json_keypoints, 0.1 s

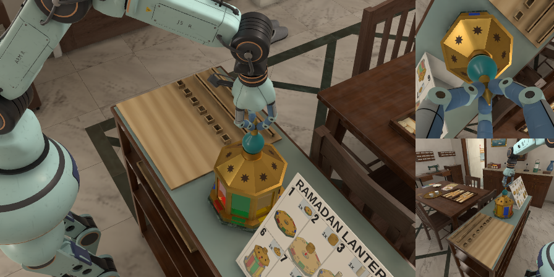R 478 -332 305, 12 3 -99, 98 15 13, 7, tips 0 -8 145, 12 7 147, -11 7 147. Base. Camera 29 -915 1052, 33 59 -74, 87 -50 -1
{"arm": {"points": [463.2, -335.1, 424.3, 464.7, -333.7, 303.6, 491.2, -329.6, 307.0], "thumb": [0.0, -8.3, 145.1], "index": [11.5, 6.8, 147.1], "middle": [-11.0, 6.8, 147.0]}, "base": [0.0, 0.0, 0.000]}

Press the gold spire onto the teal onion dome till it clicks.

{"arm": {"points": [464.1, -335.4, 422.4, 456.3, -334.9, 300.7, 499.3, -328.2, 305.8], "thumb": [0.0, 13.8, 130.1], "index": [-19.5, -11.0, 121.1], "middle": [20.0, -12.0, 121.0]}, "base": [-0.1, -0.2, 0.000]}
